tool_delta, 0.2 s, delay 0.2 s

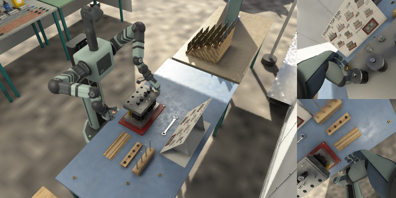R -233 1147 938, 45 49 75, -28 87 -41, 60, tips 12 3 105, 17 75 106, 3 76 105, -11 76 102. L 31 1230 1193, 0 100 -1, -90 0 44, 10, tips 15 -24 91, 15 -55 92, 5 -37 62, -8 -34 55. Base. Camera 1428, -1 74 68, 100 1 0

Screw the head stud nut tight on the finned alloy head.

R500499501500500500501t500499500i500500500m500500500r500500500 L498499500500500495496t500497498i501505498m500500499r500500500 B500500500
